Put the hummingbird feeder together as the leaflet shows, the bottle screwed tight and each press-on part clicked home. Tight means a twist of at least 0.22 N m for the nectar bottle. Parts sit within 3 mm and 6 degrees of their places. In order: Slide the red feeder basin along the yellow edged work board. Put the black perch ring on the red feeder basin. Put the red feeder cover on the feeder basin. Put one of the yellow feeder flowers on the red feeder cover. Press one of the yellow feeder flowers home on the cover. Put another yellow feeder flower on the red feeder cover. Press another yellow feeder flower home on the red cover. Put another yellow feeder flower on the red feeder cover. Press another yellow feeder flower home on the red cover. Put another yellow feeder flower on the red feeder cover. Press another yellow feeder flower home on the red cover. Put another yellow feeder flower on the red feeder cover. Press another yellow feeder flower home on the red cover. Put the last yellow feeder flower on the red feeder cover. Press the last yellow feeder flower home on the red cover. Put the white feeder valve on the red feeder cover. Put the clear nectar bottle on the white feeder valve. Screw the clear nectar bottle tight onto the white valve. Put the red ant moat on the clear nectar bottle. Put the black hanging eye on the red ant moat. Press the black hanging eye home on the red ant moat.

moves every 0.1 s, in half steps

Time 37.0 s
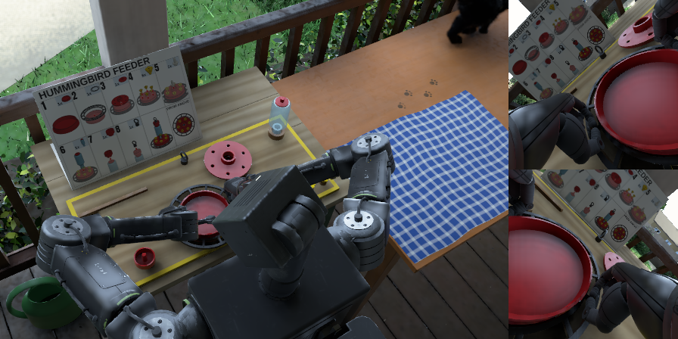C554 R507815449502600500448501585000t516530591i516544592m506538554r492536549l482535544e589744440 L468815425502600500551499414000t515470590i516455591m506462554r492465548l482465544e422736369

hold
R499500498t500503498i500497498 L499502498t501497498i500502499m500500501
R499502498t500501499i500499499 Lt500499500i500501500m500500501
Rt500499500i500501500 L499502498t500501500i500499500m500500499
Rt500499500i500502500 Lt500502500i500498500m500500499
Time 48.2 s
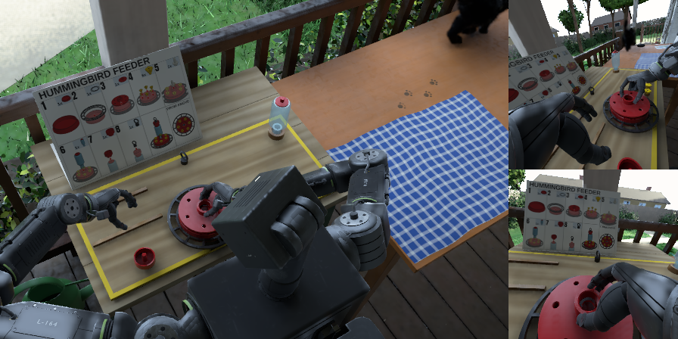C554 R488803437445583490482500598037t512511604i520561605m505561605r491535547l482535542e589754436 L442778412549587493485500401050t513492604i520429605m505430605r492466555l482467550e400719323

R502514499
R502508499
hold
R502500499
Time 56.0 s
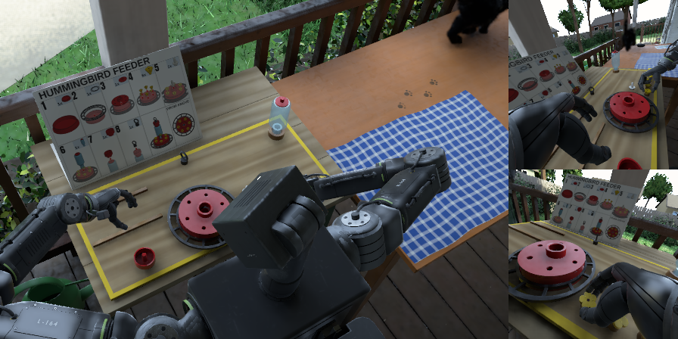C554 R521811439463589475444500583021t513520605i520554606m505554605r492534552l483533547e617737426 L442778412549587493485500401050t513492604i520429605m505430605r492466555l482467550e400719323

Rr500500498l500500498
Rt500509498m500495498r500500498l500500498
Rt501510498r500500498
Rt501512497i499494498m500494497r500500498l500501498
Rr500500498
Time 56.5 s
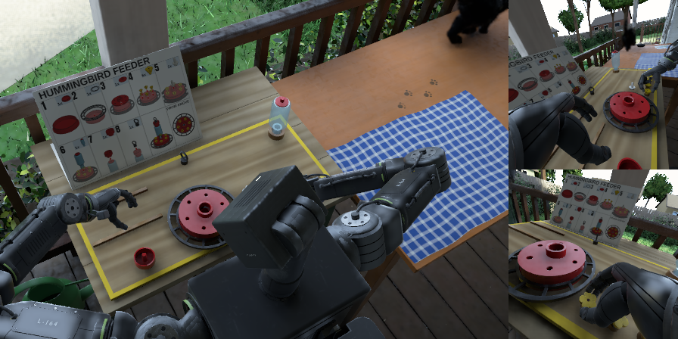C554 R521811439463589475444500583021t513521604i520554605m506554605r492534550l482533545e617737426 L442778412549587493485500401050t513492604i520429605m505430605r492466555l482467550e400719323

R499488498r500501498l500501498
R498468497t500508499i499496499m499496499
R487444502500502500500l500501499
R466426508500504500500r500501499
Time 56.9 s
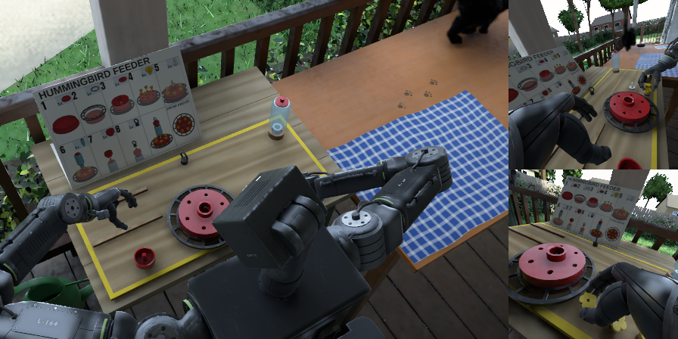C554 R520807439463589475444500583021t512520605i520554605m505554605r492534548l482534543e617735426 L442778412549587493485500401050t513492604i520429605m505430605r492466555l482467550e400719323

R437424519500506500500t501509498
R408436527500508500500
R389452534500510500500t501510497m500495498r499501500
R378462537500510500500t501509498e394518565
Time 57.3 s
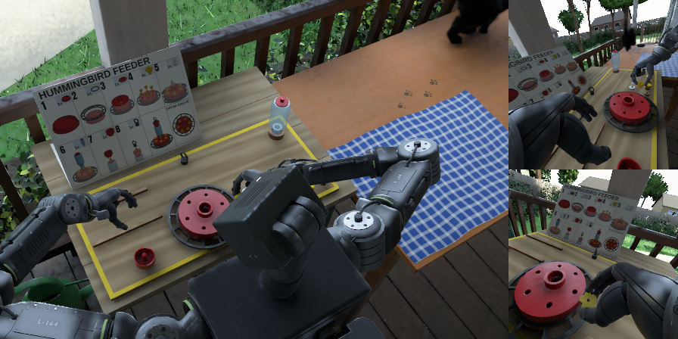C554 R509797443462589476447500585021t513521605i520554605m505554605r492535547l482535543e610736432 L442778412549587493485500401050t513492604i520429605m505430605r492466555l482467550e400719323

R382478535500512500500e389520559
R392496532501510502500t501510498i499495498e393524546
R415518525501508502500t500512497i499494498e411530531
R445536516501506502500m500494498e437530516
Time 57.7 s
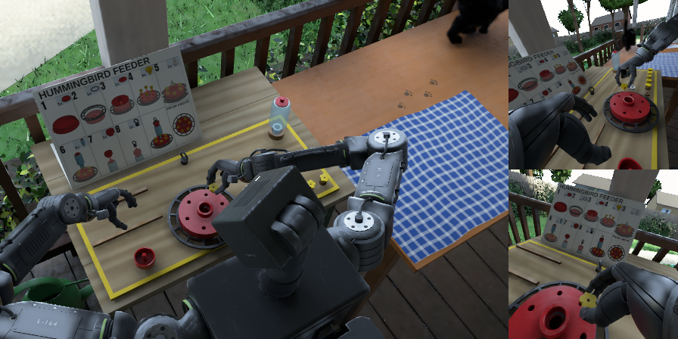C554 R492796449461589478451501587021t513520604i520554605m505553605r491536547l482535543e594739440 L442778412549587493485500401050t513492604i520429605m505430605r492466555l482467550e400719323

R472540508
R491530501
R497516500t501510498i499495499m500495498
Rt501508498i500496499m500496498
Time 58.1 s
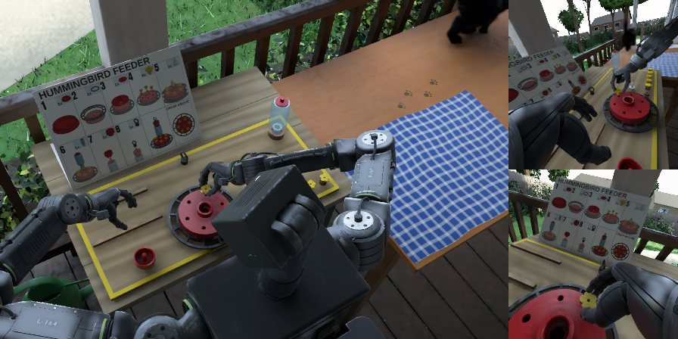C554 R488801450460589478453500588021t512521604i520554605m505554605r491536547l482535543e590742440 L442778412549587493485500401050t513492604i520429605m505430605r492466555l482467550e400719323

hold
hold
Ri499496499m500496499
R502502499502500499500
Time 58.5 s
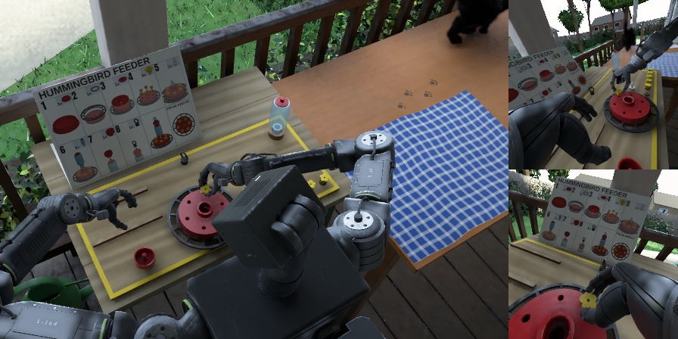C554 R488801450460589478453500588021t512520604i520554605m505553605r491536547l482535543e590742440 L442778412549587493485500401050t513492604i520429605m505430605r492466555l482467550e400719323

R504508499500500497500
R504514499
R503518500500500497500
R503516500
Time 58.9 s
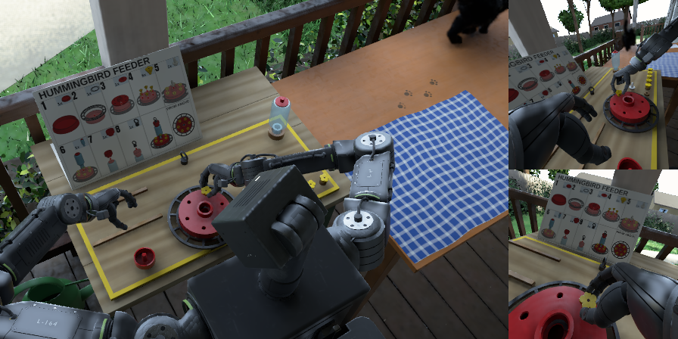C554 R488803450461590479453501588021t512520604i519554605m505554605r491536547l482535543e589743440 L442778412549587493485500401050t513492604i520429605m505430605r492466555l482467550e400719323

hold
hold
hold
hold
R500500497t500506499i500497499m500497499
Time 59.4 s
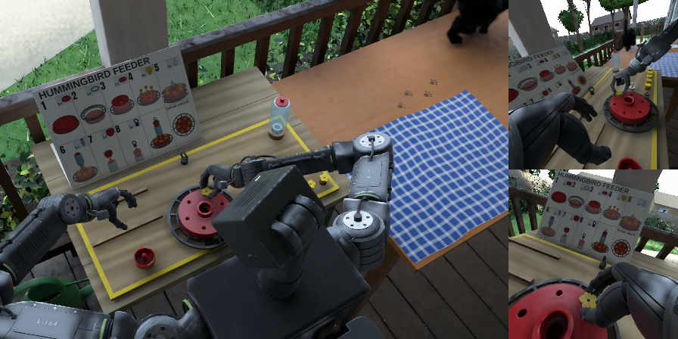C554 R488805450462590479453501588021t512520604i519554605m505554605r491536547l482535543e589744440 L442778412549587493485500401050t513492604i520429605m505430605r492466555l482467550e400719323

R500502497t500502500i500499500m500499500
R502500499t500499500i500501500m500501500
R502496499t500499500i500502500
R502488499t500498500i500502500m500502500
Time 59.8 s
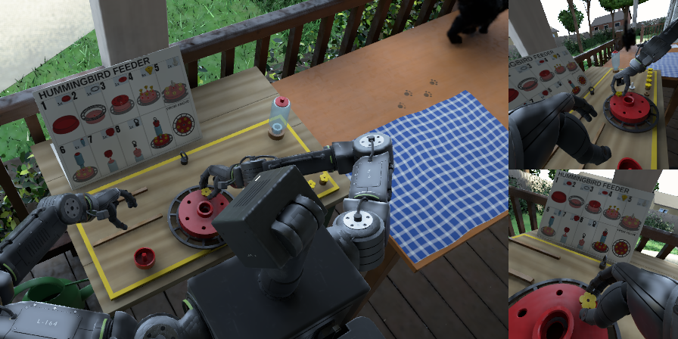C554 R488805450462590479453501588024t512519604i520556605m505555606r491536547l482535543e589744440 L442778412549587493485500401050t513492604i520429605m505430605r492466555l482467550e400719323

R502478499t500498500i500503500m500503500
R502474499t500496500i500505500m500506500r500499501l500500501
R502474496499500498500t500498500i500505500m500506500r500499504l500500502
R503480488495498496500r500499503l500499503
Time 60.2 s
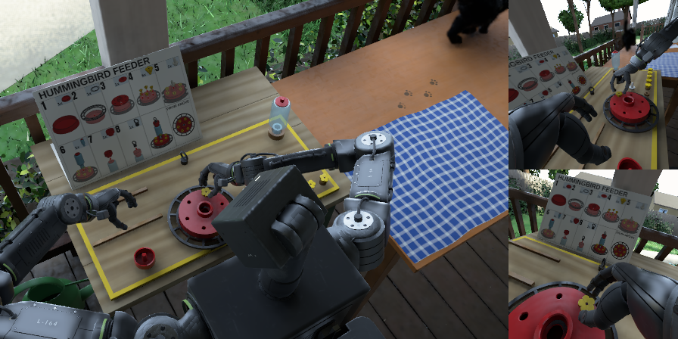C554 R488802450462590479453501588032t512516604i520560605m505560606r491535549l481535544e589742441 L442778412549587493485500401050t513492604i520429605m505430605r492466555l482467550e400719323

R505486479489494495500t500501500r501498504l501498504
R506492471485492493500r500499504l500499502
R508494470485492493500r500500504l500500501
R506502474488494494500l500500501
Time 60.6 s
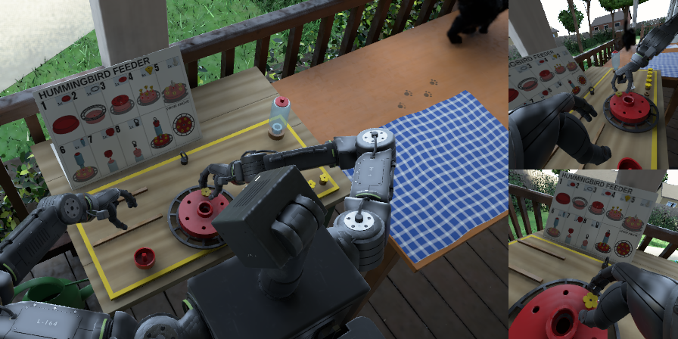C554 R489800447465589472450507586033t512516604i520562605m505562606r491534554l482534547e590740441 L442778412549587493485500401050t513492604i520429605m505430605r492466555l482467550e400719323

R503510480492496496500r500500502
R501518487
R500522493l500500501
R500528493499498498500l500500501
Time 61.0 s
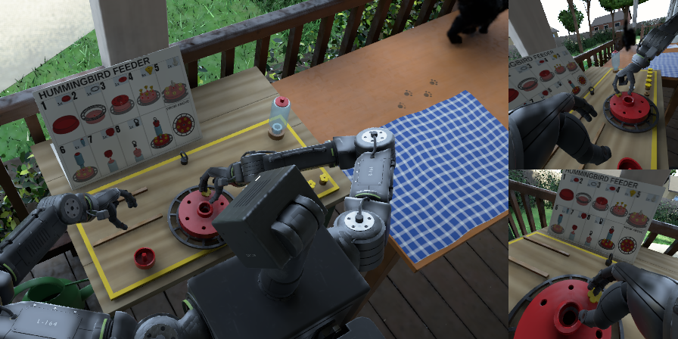C554 R489801445467589469449510585032t512517604i520562605m506561604r491534556l482533548e589741441 L442778412549587493485500401050t513492604i520429605m505430605r492466555l482467550e400719323

R499532491
R499530491m499502502l501500501
R501524492m499503503e491506501
R502506493m499504505e495494504
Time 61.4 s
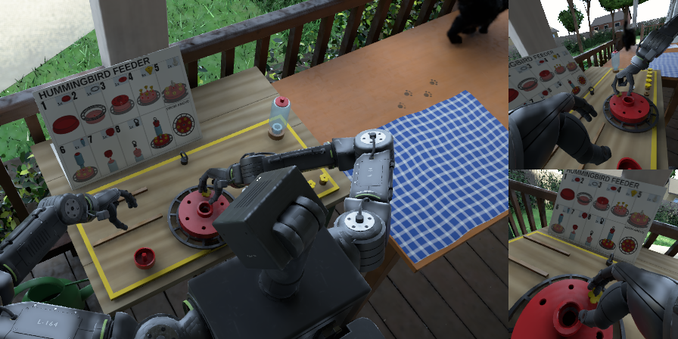C554 R489802445467589470448509585031t512517604i520562605m506560601r492534556l482533549e588741441 L442778412549587493485500401050t513492604i520429605m505430605r492466555l482467550e400719323

R506488495m498505506
R506474495m498505506
R505468496m498505505
R503472498
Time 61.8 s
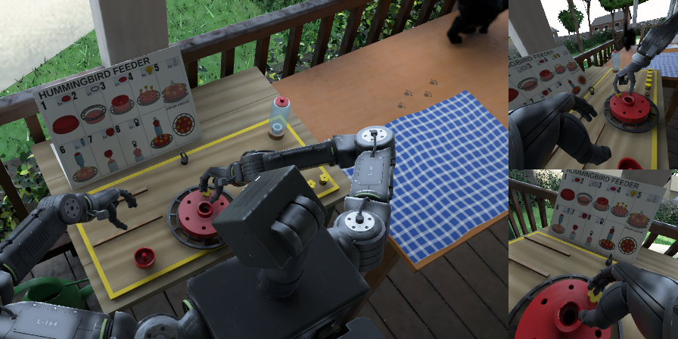C554 R489800445468589469448511585034t512517604i520562605m504564607r492534556l482533549e589739442 L442778412549587493485500401050t513492604i520429605m505430605r492466555l482467550e400719323

R502480499m501499499
Rm501497498
Rm501497498
hold
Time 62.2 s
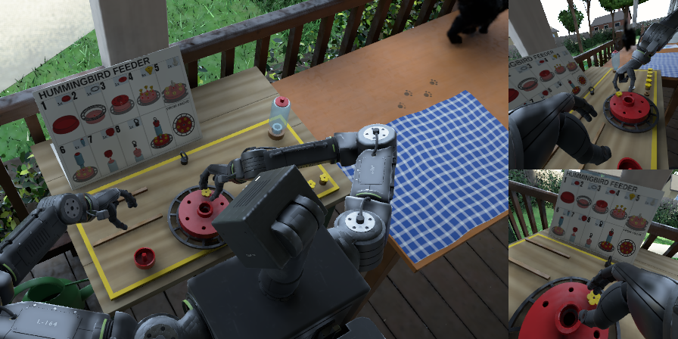C554 R489797445468589468448511585033t512517604i520562605m505563606r492534556l482533549e589738442 L442778412549587493485500401050t513492604i520429605m505430605r492466555l482467550e400719323

L502500499
R506498498t500498500i500502500m500501499
R522498499501494502500
R544498500502486503500m500501500
R576500502504476505500
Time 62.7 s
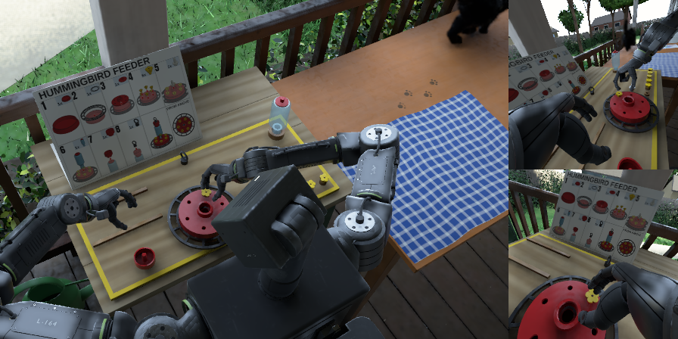C554 R492797445468589468446511584036t512515604i520564605m505563605r492534556l482533549e592737441 L442778412550587493485500401050t513492604i520429605m505430605r492466555l482467550e400719323

R600500504505468506500
R618500503506462508500
R628500503506458508500
R632498505506458508500
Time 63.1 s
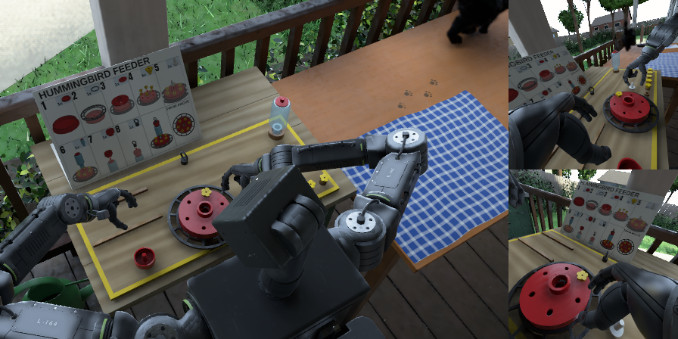C554 R508798445472589465431507573036t512515604i520564605m505563605r492534556l482533549e607732434 L442778412549587493485500401050t513492604i520429605m505430605r492466555l482467550e400719323

R630502504506458508500
R615514505506464508500
R597532504504470509500
R566546502503478508500
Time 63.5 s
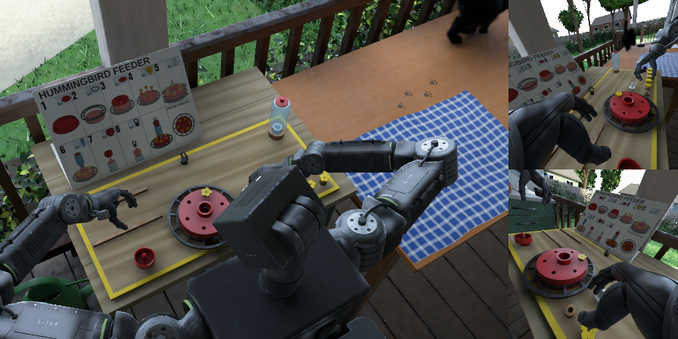C554 R527800446475589462418502557036t512515604i520564605m505563605r492534556l482533549e619728425 L442778412549587493485500401050t513492604i520429605m505430605r492466555l482467550e400719323

R538550502
R517538500
R507522500
hold
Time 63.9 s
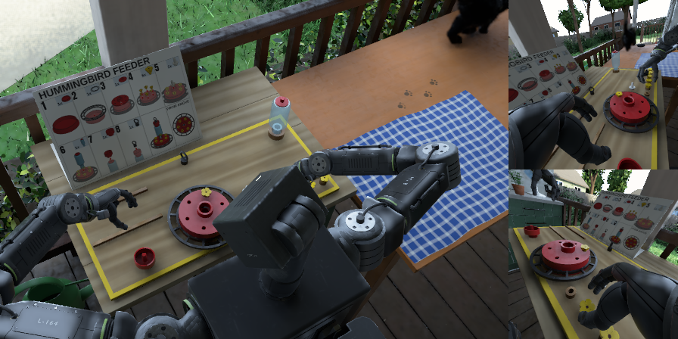C554 R531806446475589461415500553036t512515604i520564605m505563605r492534556l482533549e620730425 L442778412549587493485500401050t513492604i520429605m505430605r492466555l482467550e400719323

hold
hold
R500500497
R500502497
R500514497
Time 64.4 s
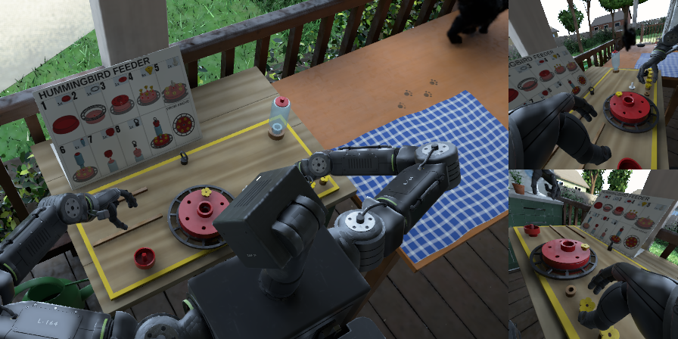C554 R531806446476589461415500553036t512515604i520564605m505563605r492534556l482533549e620730425 L442778412549587493485500401050t513492604i520429605m505430605r492466555l482467550e400719323

R500528497500500497500t500503500i500497500m500497500
R500528497t500505500i500495500m500495500
R500522497m500495500
Rt500505500i500495500m500494500
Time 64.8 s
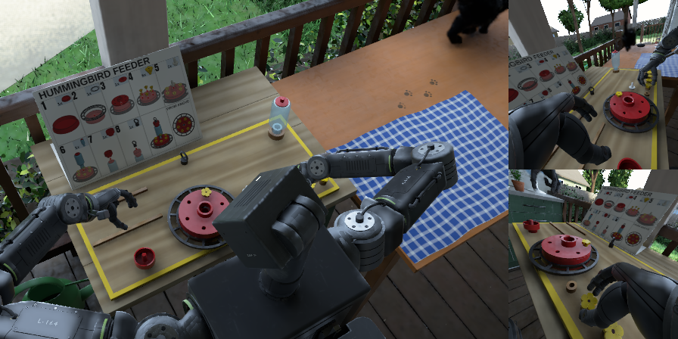C554 R531810446477589461415501553028t512519604i520560605m505559606r492534556l482533549e619731426 L442778412549587493485500401050t513492604i520429605m505430605r492466555l482467550e400719323

R502504499t500504500i500495500m500494500
Rt500504500i500495500m500494500
Rt500499500i500495500m500499499
Rt500502500i500499500m500498499
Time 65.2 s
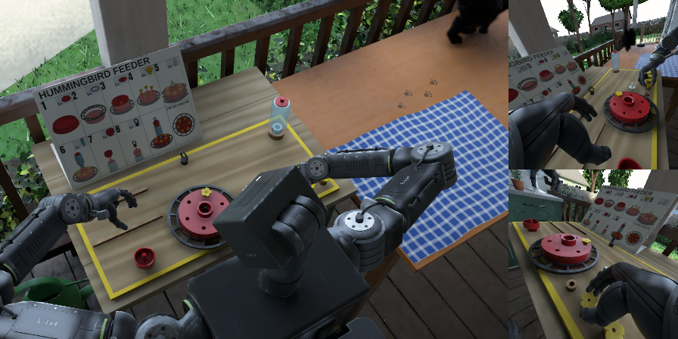C554 R532811446477589462415501553023t512520605i520555606m505555606r492534556l482533549e618731426 L442778412549587493485500401050t513492604i520429605m505430605r492466555l482467550e400719323

Rt501507498i500498499m500496498r500500499
Rt501513497i499497499m500494498r500500497l500500498
Rt501514496i499495498m500493498
R500496497t501513497
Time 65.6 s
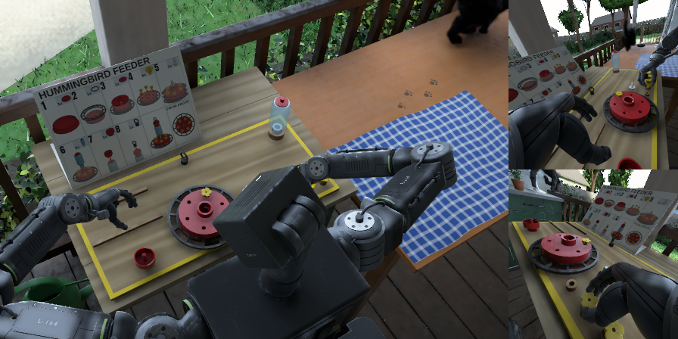C554 R532811446477589462415501553021t513522604i520555605m505555605r492534554l482533548e618731426 L442778412549587493485500401050t513492604i520429605m505430605r492466555l482467550e400719323

R499478498r500500498l500500498
R495454496r500500498
R473434490r500500498l501501498
R447424482e488480514
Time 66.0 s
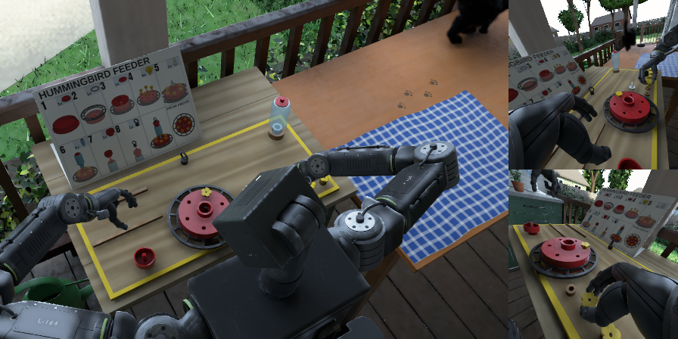C554 R531806446477589462415501553021t513522604i520555605m505555606r492533551l482534546e620730425 L442778412549587493485500401050t513492604i520429605m505430605r492466555l482467550e400719323

R416436473r500500498l500501498e462486536
R391454466e436492554
R376470462
R369478460t500512497r500501498l500500498
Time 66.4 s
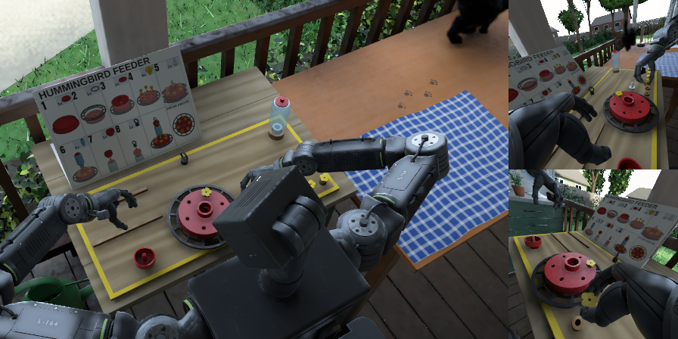C554 R516798442477589461415501553021t513522604i520555605m505555606r492533550l482535544e612728431 L442778412549587493485500401050t513492604i520429605m505430605r492466555l482467550e400719323

R368480458
R366480459
R366480459
R368484458
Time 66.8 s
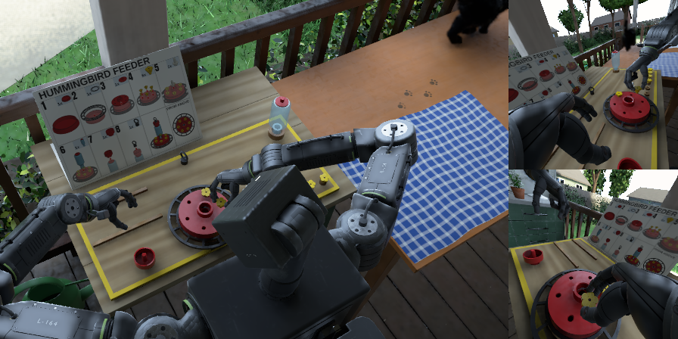C554 R496795436478589461415501552021t512522604i520555605m505555606r492534548l482535543e596731440 L442778412549587493485500401050t513492604i520429605m505430605r492466555l482467550e400719323

R380498461500500500500r500501499e385528532
R396518467e395532522
R428536476e421536511
R459546485e450536502
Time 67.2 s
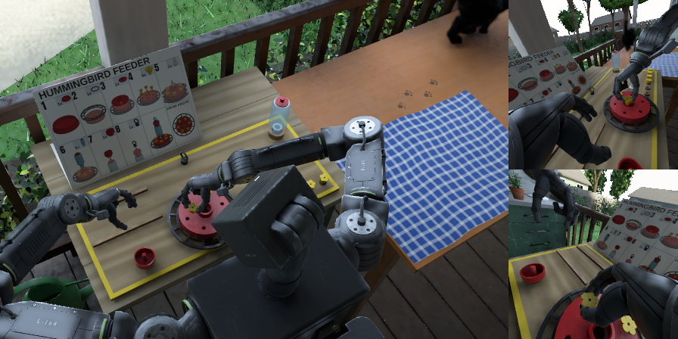C554 R479797431478589461415502552021t512522604i520555605m505555606r492535547l482535542e580736445 L442778412549587493485500401050t513492604i520429605m505430605r492466555l482467550e400719323

R484538492
R495524496
hold
hold
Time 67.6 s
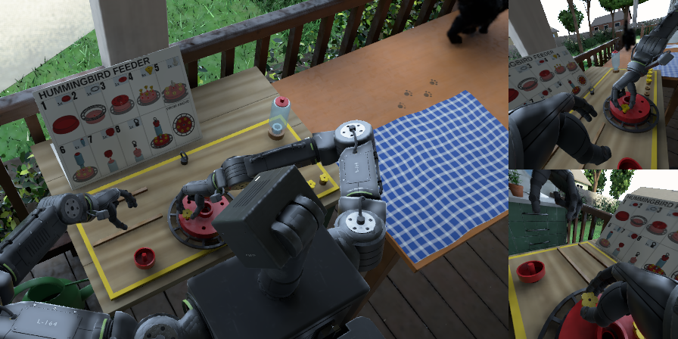C554 R476801430478589461415502552021t512522604i520555605m505555606r492535547l482535542e577739444 L442778412549587493485500401050t513492604i520429605m505430605r492466555l482467550e400719323

R502500499
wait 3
R503498500
hold
R503498500
hold
hold
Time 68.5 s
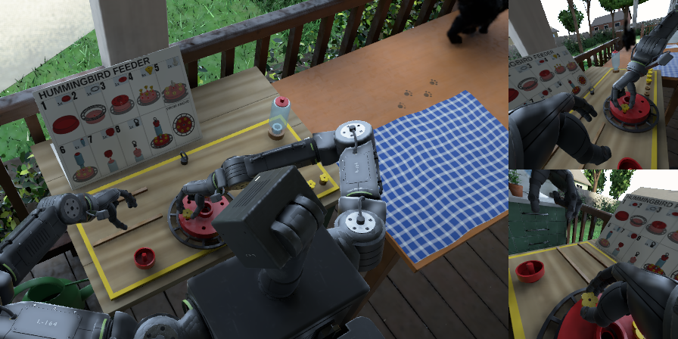C554 R476802430478589461415501552021t512522604i520555605m505555606r492535547l482535542e577739444 L442778412549587493485500401050t513492604i520429605m505430605r492466555l482467550e400719323

R502502496507500500500
R502504496512500499500
R502508496513500498500
R500510497512500499500
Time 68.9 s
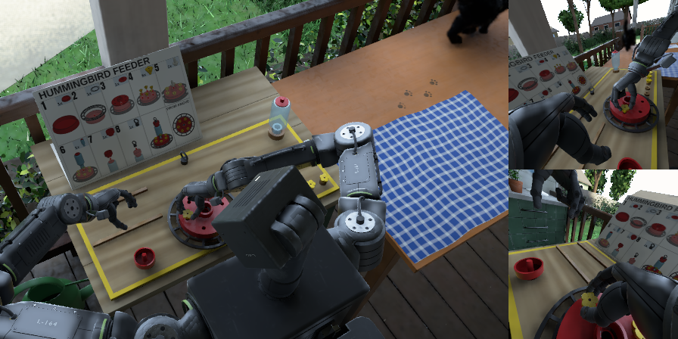C554 R476803430478591466415499552021t512522604i520555605m505555606r492535547l482535542e577740444 L442778412549587493485500401050t513492604i520429605m505430605r492466555l482467550e400719323

R500512497
R500514497
hold
hold
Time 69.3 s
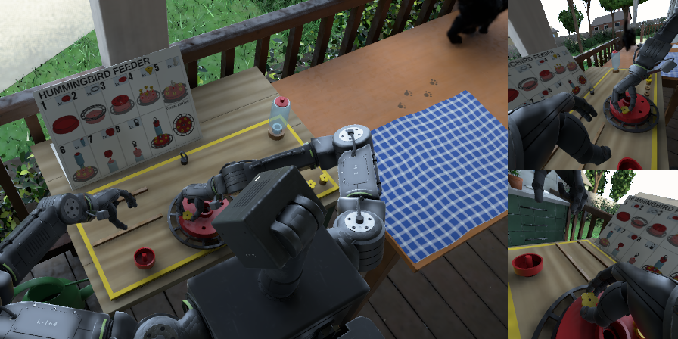C554 R476805430478592468415498552021t512522604i520555605m505555606r492535547l482535542e577742444 L442778412549587493485500401050t513492604i520429605m505430605r492466555l482467550e400719323

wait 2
R502502499t501509498i500496499m500494498r500501500
Rt500503500i500499500m500498500
Rt500499500i500501500m500501500r500499500
R502496499t500499500i500502500m500501500r500499500
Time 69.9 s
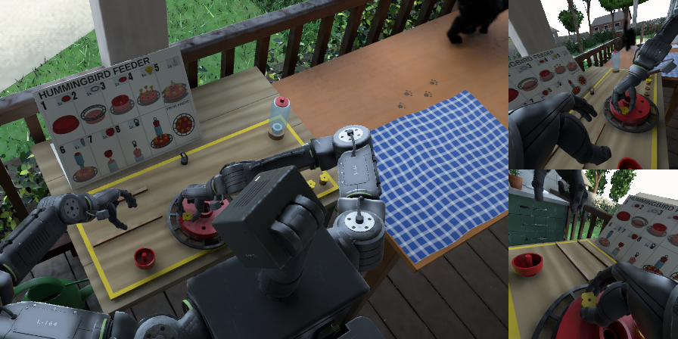C554 R476805430478592468415498552022t512521605i520556605m506556606r492536547l482535542e577742444 L442778412549587493485500401050t513492604i520429605m505430605r492466555l482467550e400719323

R503488498t500498500i500502500m500502500
R503478498t500498500i500503500m500503500
R502474499t500496500i500504500m500506500r500500501l500500501
R503474498t500497500i500504500m500505499l500499503
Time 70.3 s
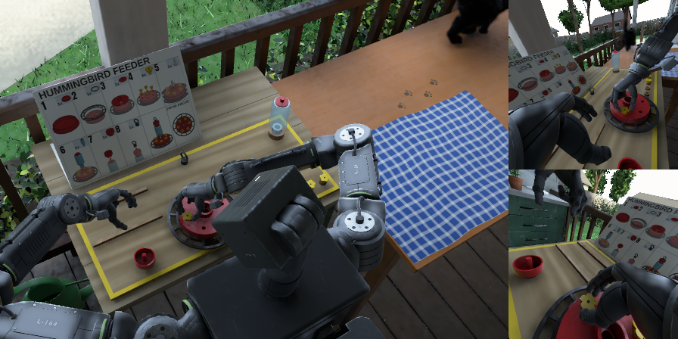C554 R476803430478592468415498552027t512519605i520558605m506559606r492535547l482535542e577741444 L442778412549587493485500401050t513492604i520429605m505430605r492466555l482467550e400719323

R509480491496498495500m500503499r500499505l500499505
R514486485493496490500i500502500r500499504
R520492480491494484500l500500502
R521496477491492484500r500500502l500500501e489468508
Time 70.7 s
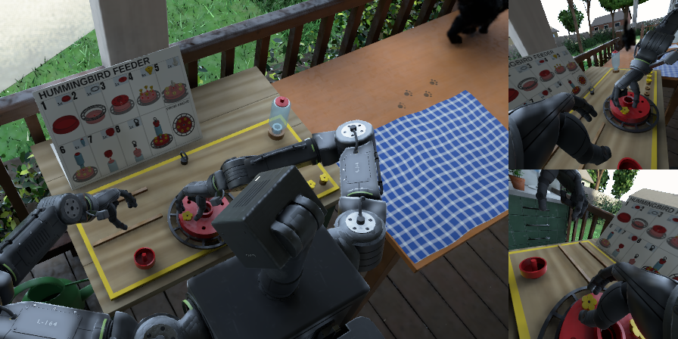C554 R478800429482592465414503551033t512516605i520562605m506563605r492534552l482534547e577738445 L442778412549587493485500401050t513492604i520429605m505430605r492466555l482467550e400719323

R517502480493494488500l500500501e489480505
R512510486494496492500r500500502
R506518491r500500503l501499502
R502522493l501499502
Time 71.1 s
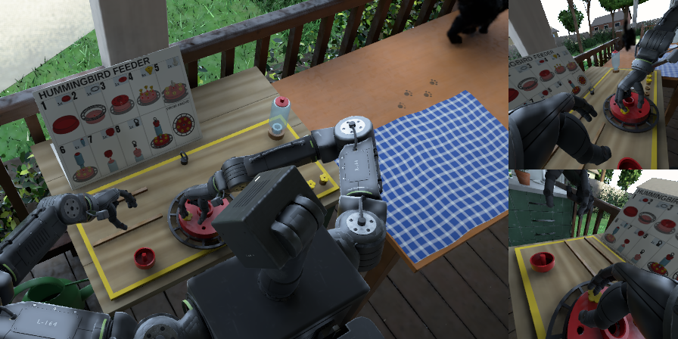C554 R480801426488592462413509548033t512516605i520562605m506562605r492534554l482533548e576736445 L442778412549587493485500401050t513492604i520429605m505430605r492466555l482467550e400719323

R502528493
R504532492
R504530492m499502503
R505524494
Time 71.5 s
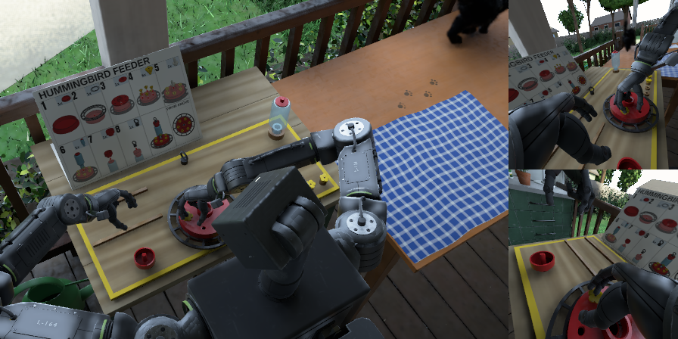C554 R479802426487592462413508548032t512516605i520562605m506560601r492534556l482533550e576737445 L442778412549587493485500401050t513492604i520429605m505430605r492466555l482467550e400719323

R506506495m498503506
R509488499m498504507
R507474500m498505507
R506468498m498505505
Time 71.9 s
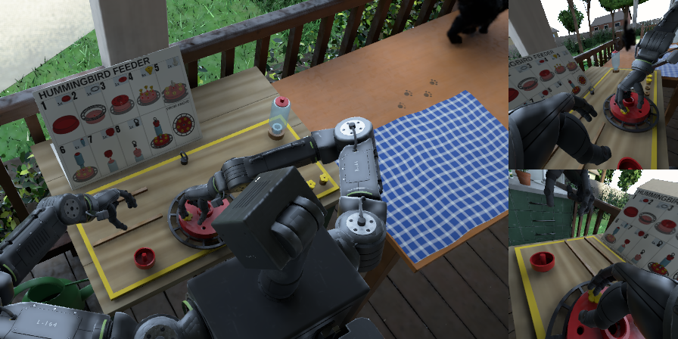C554 R480801426488592462413509548033t512516605i520562605m505562606r492534556l482533550e577737445 L442778412550587493485500401050t513492604i520429605m505430605r492466555l482467550e400719323

R503472498m499504503
Rm500500499
Rm501497497
R502496499
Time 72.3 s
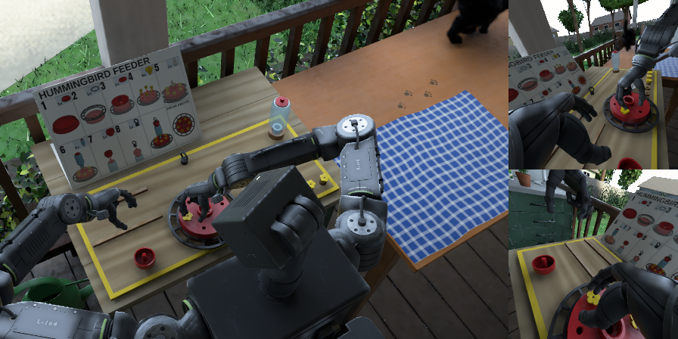C554 R480798426489592461413510548035t512516605i520562605m504565608r492534556l482533550e577735445 L442778412549587493485500401050t513492604i520429605m505430605r492466555l482467550e400719323

hold
hold
R523498508t501499500i500501500m500501500
R546498516500500503500e545486494
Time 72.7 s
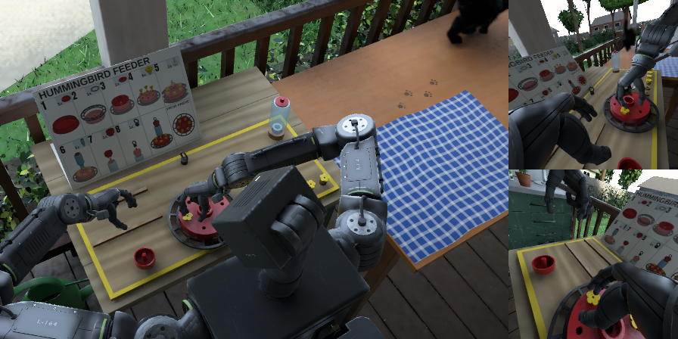C554 R481798426489592461413510548034t512516605i520562605m505562605r492534556l482533550e578734445 L442778412550587493485500401050t513492604i520429605m505430605r492466555l482467550e400719323

R577498530501502504500i500501500e577482486
R600500541499502506500e602476477
R617500548499502506500e614478466
R627500551500502507500e621474456
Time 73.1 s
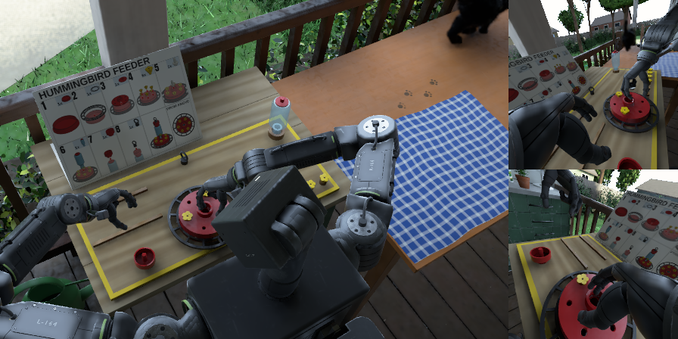C554 R494797432486591461413507549035t513515605i520563605m505563605r492534556l482533550e591731442 L442778412550587493485500401050t513492604i520429605m505430605r492466555l482467550e400719323

R631500550500504507500e620474447
R632498552500504507500
R633498554498504507500
R633498554498502507500
